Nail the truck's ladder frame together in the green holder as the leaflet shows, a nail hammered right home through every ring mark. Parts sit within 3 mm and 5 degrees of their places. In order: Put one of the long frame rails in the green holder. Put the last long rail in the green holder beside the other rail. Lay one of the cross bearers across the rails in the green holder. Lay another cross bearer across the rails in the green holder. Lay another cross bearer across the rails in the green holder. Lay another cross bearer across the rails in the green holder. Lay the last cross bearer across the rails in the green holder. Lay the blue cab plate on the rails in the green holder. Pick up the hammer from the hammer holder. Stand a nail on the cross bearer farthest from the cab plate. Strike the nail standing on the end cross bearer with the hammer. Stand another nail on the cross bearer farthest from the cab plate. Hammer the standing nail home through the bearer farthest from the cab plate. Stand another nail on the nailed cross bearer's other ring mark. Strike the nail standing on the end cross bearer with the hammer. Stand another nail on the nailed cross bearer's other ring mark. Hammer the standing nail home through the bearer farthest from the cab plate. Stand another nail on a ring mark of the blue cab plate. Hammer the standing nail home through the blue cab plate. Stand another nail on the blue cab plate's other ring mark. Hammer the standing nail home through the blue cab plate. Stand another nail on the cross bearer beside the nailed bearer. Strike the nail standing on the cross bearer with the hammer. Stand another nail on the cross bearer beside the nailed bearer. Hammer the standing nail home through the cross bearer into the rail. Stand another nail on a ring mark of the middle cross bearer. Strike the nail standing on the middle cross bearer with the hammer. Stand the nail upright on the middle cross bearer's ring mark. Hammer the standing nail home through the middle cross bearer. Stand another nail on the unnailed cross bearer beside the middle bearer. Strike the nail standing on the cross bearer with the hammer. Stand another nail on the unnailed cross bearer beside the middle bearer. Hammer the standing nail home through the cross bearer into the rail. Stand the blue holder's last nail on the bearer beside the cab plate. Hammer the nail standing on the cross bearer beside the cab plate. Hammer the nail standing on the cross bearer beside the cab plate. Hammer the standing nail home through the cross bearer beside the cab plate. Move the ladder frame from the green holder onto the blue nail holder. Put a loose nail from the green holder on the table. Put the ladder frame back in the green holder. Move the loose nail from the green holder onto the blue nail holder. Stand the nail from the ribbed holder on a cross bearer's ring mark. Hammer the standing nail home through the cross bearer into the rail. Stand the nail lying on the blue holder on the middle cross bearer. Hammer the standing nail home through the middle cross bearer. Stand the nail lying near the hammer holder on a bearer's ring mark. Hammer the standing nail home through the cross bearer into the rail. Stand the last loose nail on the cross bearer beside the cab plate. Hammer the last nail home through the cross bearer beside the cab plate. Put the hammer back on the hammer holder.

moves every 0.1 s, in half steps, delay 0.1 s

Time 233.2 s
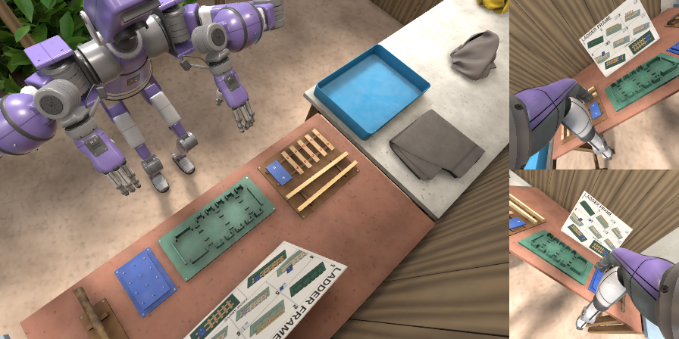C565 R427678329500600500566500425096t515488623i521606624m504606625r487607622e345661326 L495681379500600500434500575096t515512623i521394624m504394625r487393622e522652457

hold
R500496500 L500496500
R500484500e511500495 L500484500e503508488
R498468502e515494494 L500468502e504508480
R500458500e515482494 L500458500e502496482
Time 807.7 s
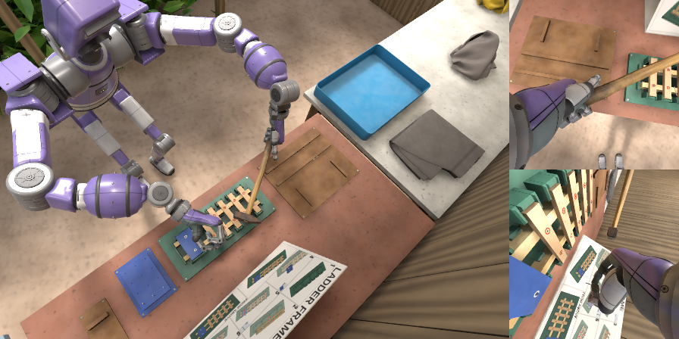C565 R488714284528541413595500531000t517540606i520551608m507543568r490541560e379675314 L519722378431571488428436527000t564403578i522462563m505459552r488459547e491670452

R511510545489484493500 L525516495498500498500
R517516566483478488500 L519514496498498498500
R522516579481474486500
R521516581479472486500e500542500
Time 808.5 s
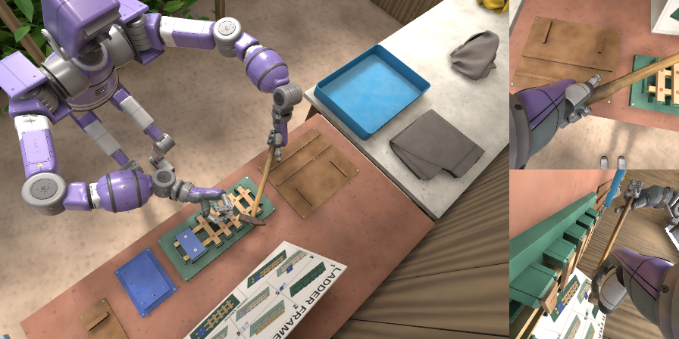C565 R497720310557516420582495557000t517540606i519551608m507543568r490541560e382691315 L523724377432573488427436525000t564403578i522462563m506459552r488459547e491672449

R525530507t501502499m500500499
R514518502
Rm500500501r500499501
hold
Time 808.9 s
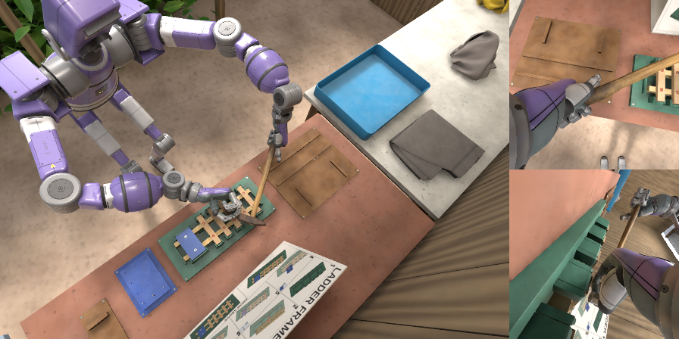C565 R502725311559515420581496559000t517540606i519551608m507544567r490542559e385695317 L523724377432573488427436525000t564403578i522462563m506459552r488459547e491672449

R498500500
hold
R500506500
R500510500
R500510500
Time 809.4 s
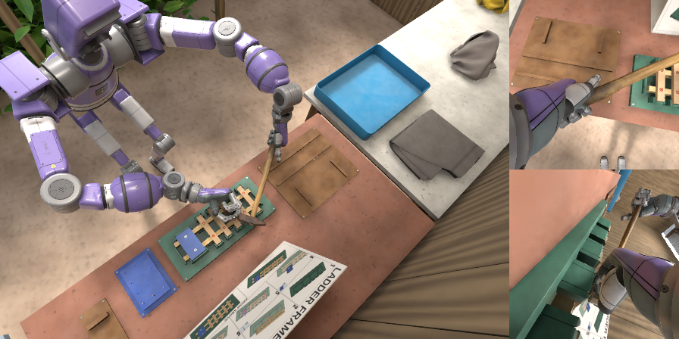C565 R502727311559515420581496559000t517540606i519551608m507544567r490541560e385696317 L523724377432573488427436525000t564403578i522462563m506459552r488459547e491672449

R500508500
R498512500
R498514500
hold
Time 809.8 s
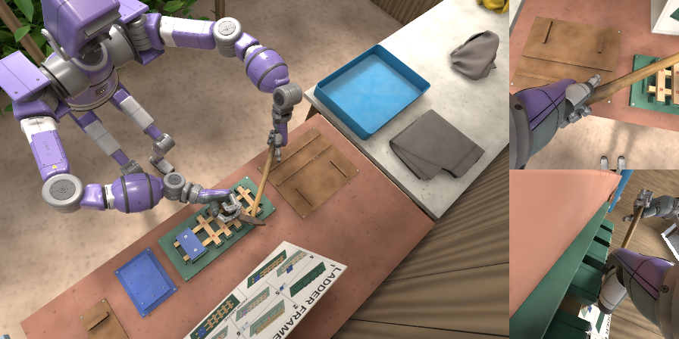C565 R502729311559515420581495559000t517540606i519551608m507544567r490541560e385697318 L523724377432573488427436525000t564403578i522462563m506459552r488459547e491672449

hold
R500500500
hold
Rt500503499
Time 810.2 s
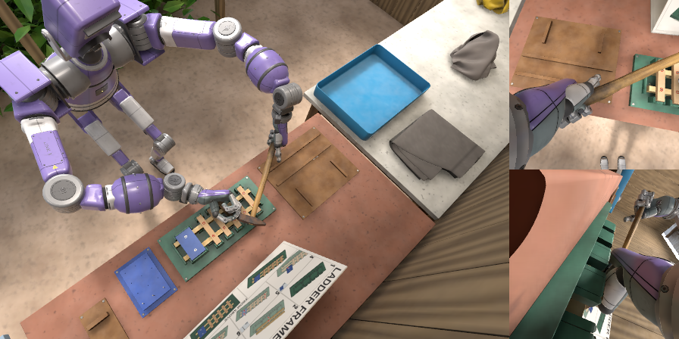C565 R502729311559515421581495559000t517540606i519551608m507544567r490541560e385697318 L523724377432573488427436525000t564403578i522462563m506459552r488459547e491672449

Rt500502499
hold
hold
L487510505
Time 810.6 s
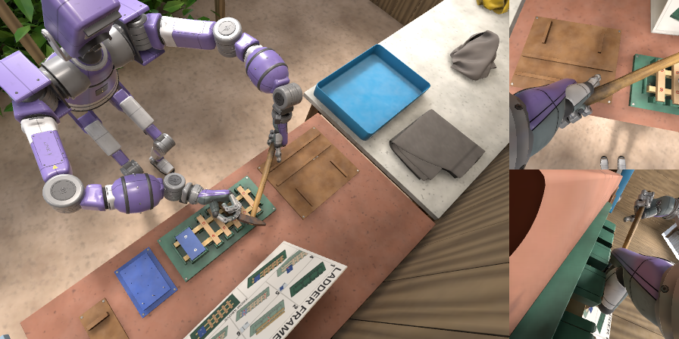C565 R502729311559515421581496559000t517540606i519551608m507544567r490541560e385697318 L523724377432573488427436525000t564403578i522462563m506459552r488459547e491672449

L475520507
L473522509496502502500
L477516508
L487514505
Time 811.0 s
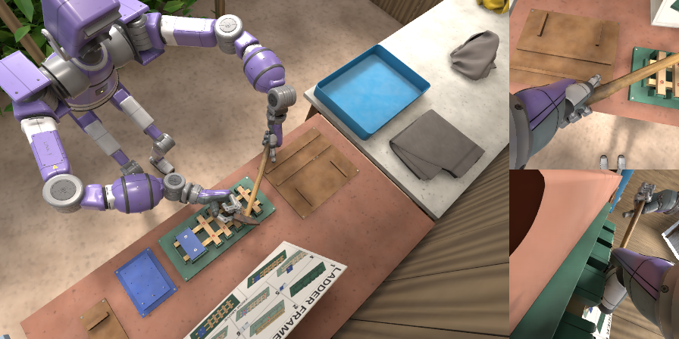C565 R502729311559515421581495559000t517540606i519551608m507544567r490541560e385697318 L517729379432572489428436526000t564403578i522462563m506459552r488459547e491673454

L496512502498500500500e502496502
L500508500500498498500e500492496
L500502500500500496500e500494498
L502502500500500496500e502498498
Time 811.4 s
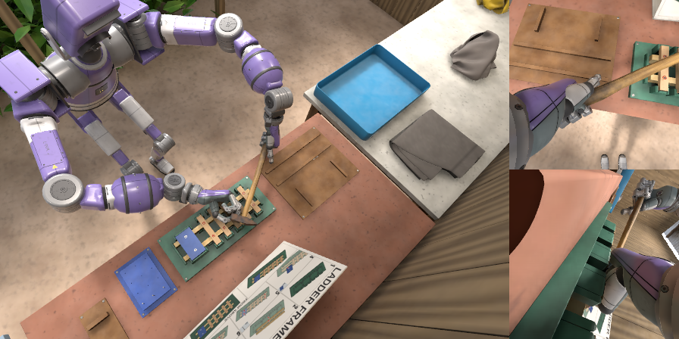C565 R502728311559515420581495559000t517540606i519551608m507544567r490541560e385696318 L517730379433574490427437525000t564403578i522462562m505459552r488459547e491672454

Le500502498
hold
hold
L500500502
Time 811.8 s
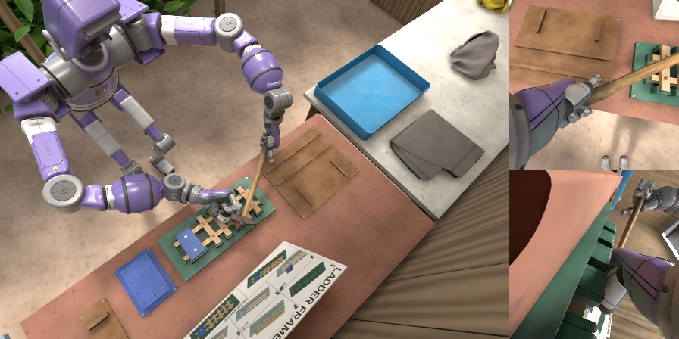C565 R502729311559515420581496559000t517540606i519551608m507544567r490541560e385697318 L517731379433574490426437525000t565403578i522462562m505459552r488459547e491672454

hold
hold
hold
R500500500
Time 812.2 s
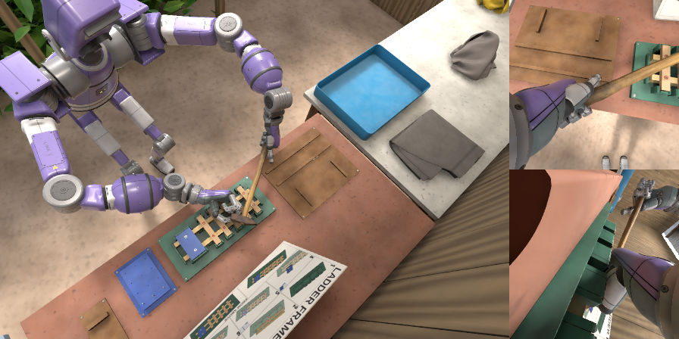C565 R502729311559515420581496559000t517540606i519551608m507544567r490541560e385697318 L517731379434574490426437525000t565403578i522462562m505459552r488459547e491672454

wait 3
Rt500501499i500499499
Rt501500500i500499500
Rt500499500i500501500
Rt500498500i500502500
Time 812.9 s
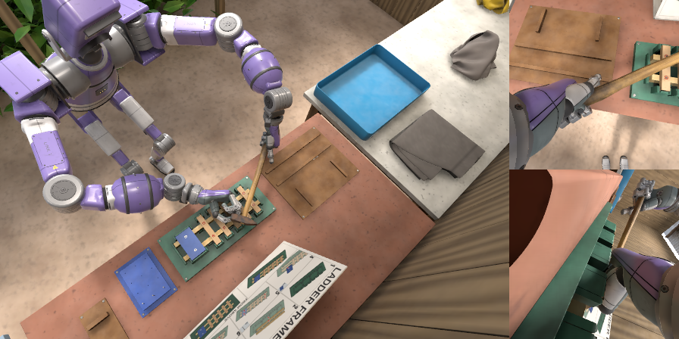C565 R502729311559515420581495559000t518540606i519551608m507544567r490541560e385698318 L517731379433574490426437525000t565403578i522462562m505459552r488459547e491672454

Rt500497500i500503500
Rt500494500i499508500m500500502r500500502
Rt500492500i499510500m500499503r500499504
Rt500495501i499508500m500499504r500499504
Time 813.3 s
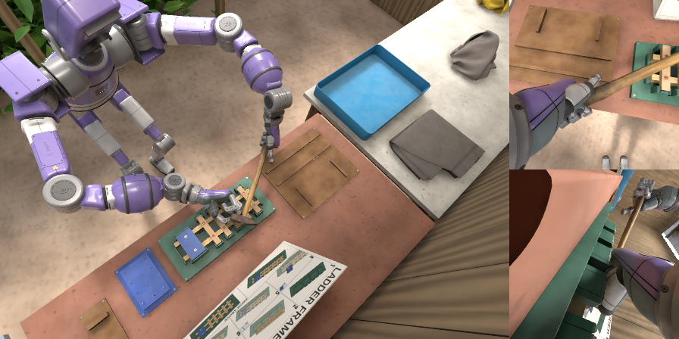C565 R502729311559515420581495559000t518535606i519557608m507544569r490541561e385697318 L517731379433574490426437525000t565403578i522462562m505459552r488459547e491672454

Rt500498500m500500504r500500503
Rr500500502
R495498510m499500502
R483496524
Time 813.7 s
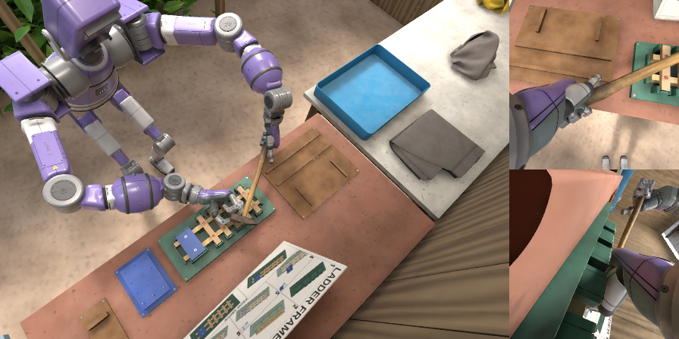C565 R502729311559515420581495559006t517532606i518563608m507544573r490540565e385697318 L517731379433574490426437525000t565403578i522462562m505459552r488459547e491672454

R481478528497500506500m500500501
R486452521494500515500e501432490
R490436497492500519500e505410492
R494438467492500519500
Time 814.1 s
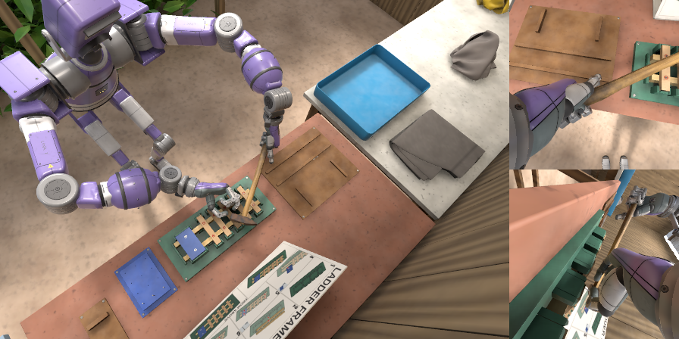C565 R498722316558517420581503559006t517532606i518563608m506544574r490540566e384686316 L517731379433574490426437525000t565403578i522462562m505459552r488459547e491672454

R493456439494500515500
R493480419
R492500425
R494508443
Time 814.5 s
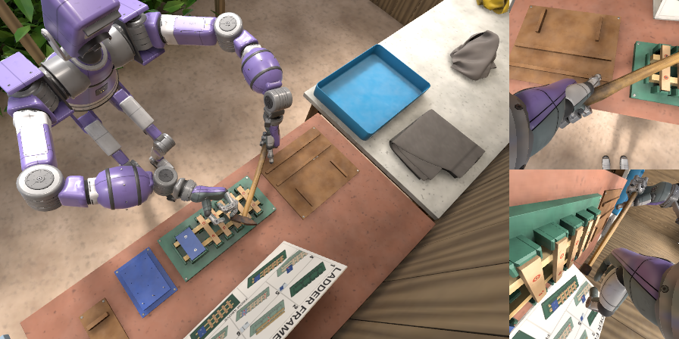C565 R497715302556518419580512559006t517532606i518563608m507544574r490540566e380679314 L517731379433574490426437525000t565403578i522462562m505459552r488459547e491672454

R497510472
R497506488
hold
hold
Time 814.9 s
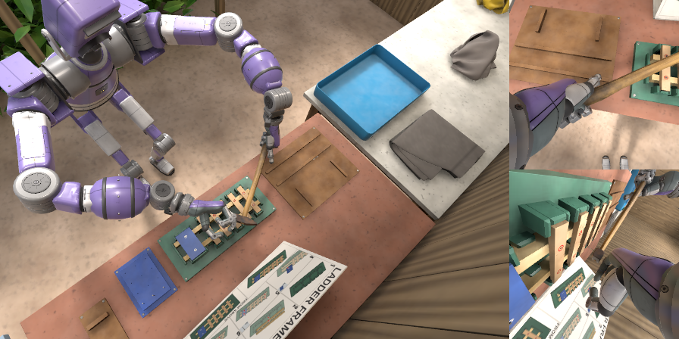C565 R496716296556519419580512559006t517532606i518563608m507544574r490540566e379680314 L517731379433574490426437525000t565403578i522462562m505459552r488459547e491672454

hold
R500500500500500502500
hold
R502504500
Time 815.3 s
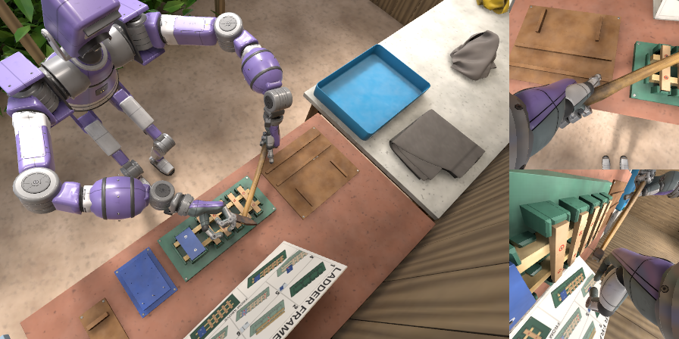C565 R496716296556519419580512559006t517532606i518563608m507544574r490540566e379680314 L517731379434574490426437525000t565403578i522462562m505459552r488459547e491672454

R502508502
R502510500
R500508498
R498510498502502500500
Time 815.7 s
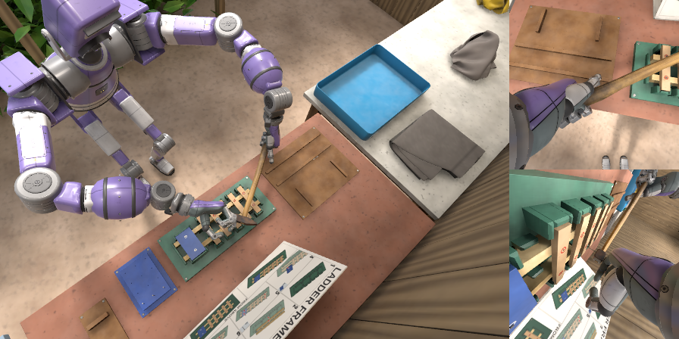C565 R496718296556519419580512559006t517532606i518563608m507544574r490540566e380681314 L517731379434574490426437525000t565403578i522462562m505459552r488459547e491672454

R498512498
R500514498500500502500
R500516498
R498520498
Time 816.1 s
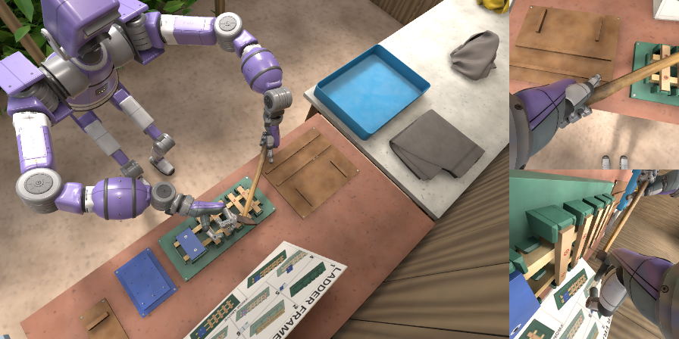C565 R496718296556520419580512559006t517532606i518563608m507544574r490540566e380682314 L517731379434574490426437524000t564403578i522462562m505459552r488459547e491672454

R498524498
R498526496i500499500
R498528496
R498528496
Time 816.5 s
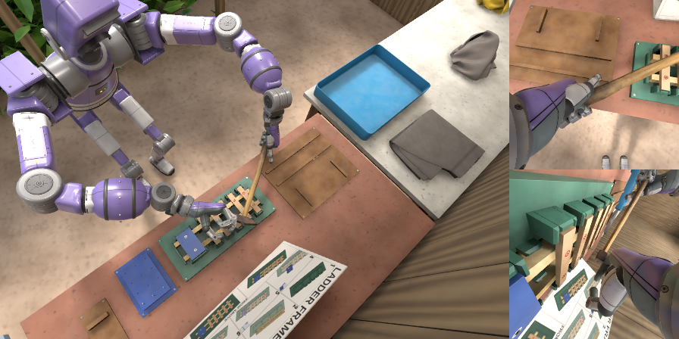C565 R496719296556520420580510559006t517532606i518563608m507544574r490540566e379683314 L517731379434574490426437524000t564403578i522462562m505459552r488459547e491672454

hold
hold
R498530496
R498534496i500498500
R498536496
